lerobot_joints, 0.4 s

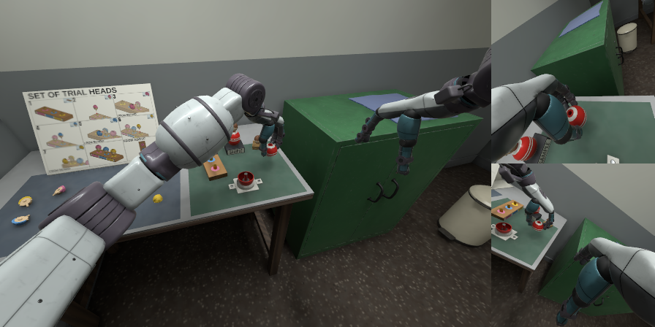R joints 51 111 -13 128 84 -50 42, 593 -441 199, 0 0 -100, 100 0 0, 119, tips 21 -14 152, 30 130 154, 6 130 155. L joints 103 7 -58 82 54 -77 11, 821 -219 92, 1 0 -100, -63 78 0, 45, tips 21 -25 153, 34 -91 155, 9 -90 154. Torso joints 292. Base. Camera 259 -18 474, 78 -15 -61, -19 -98 0
{"right_j1.pos": 50.9, "right_j2.pos": 111.2, "right_j3.pos": -13.1, "right_j4.pos": 128.3, "right_j5.pos": 83.9, "right_j6.pos": -49.8, "right_j7.pos": 42.3, "right_grip.pos": 100, "right_thumb_x.pos": 21.3, "right_thumb_y.pos": -13.5, "right_thumb_z.pos": 151.9, "right_index_x.pos": 30.0, "right_index_y.pos": 129.6, "right_index_z.pos": 153.6, "right_middle_x.pos": 5.7, "right_middle_y.pos": 130.2, "right_middle_z.pos": 154.5, "left_j1.pos": 103.3, "left_j2.pos": 6.7, "left_j3.pos": -57.9, "left_j4.pos": 81.9, "left_j5.pos": 53.9, "left_j6.pos": -76.9, "left_j7.pos": 11.1, "left_grip.pos": 38, "left_thumb_x.pos": 21.2, "left_thumb_y.pos": -25.2, "left_thumb_z.pos": 153.1, "left_index_x.pos": 34.0, "left_index_y.pos": -91.5, "left_index_z.pos": 154.5, "left_middle_x.pos": 8.8, "left_middle_y.pos": -89.8, "left_middle_z.pos": 154.2, "t1.pos": 291.7, "forward.pos": 0.0, "left.pos": 0.0, "turn_left.pos": 0.0}

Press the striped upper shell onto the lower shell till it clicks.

{"right_j1.pos": 51.0, "right_j2.pos": 111.3, "right_j3.pos": -13.1, "right_j4.pos": 128.3, "right_j5.pos": 84.1, "right_j6.pos": -49.8, "right_j7.pos": 42.2, "right_grip.pos": 100, "right_thumb_x.pos": 21.2, "right_thumb_y.pos": -13.5, "right_thumb_z.pos": 151.9, "right_index_x.pos": 30.0, "right_index_y.pos": 129.5, "right_index_z.pos": 153.6, "right_middle_x.pos": 5.7, "right_middle_y.pos": 130.2, "right_middle_z.pos": 154.5, "left_j1.pos": 101.3, "left_j2.pos": 16.0, "left_j3.pos": -56.3, "left_j4.pos": 97.0, "left_j5.pos": 56.5, "left_j6.pos": -81.8, "left_j7.pos": 15.6, "left_grip.pos": 25, "left_thumb_x.pos": 24.5, "left_thumb_y.pos": -59.8, "left_thumb_z.pos": 143.1, "left_index_x.pos": 31.8, "left_index_y.pos": -72.2, "left_index_z.pos": 149.8, "left_middle_x.pos": 8.4, "left_middle_y.pos": -73.1, "left_middle_z.pos": 149.0, "t1.pos": 290.7, "forward.pos": 0.1, "left.pos": 0.2, "turn_left.pos": 0.0}
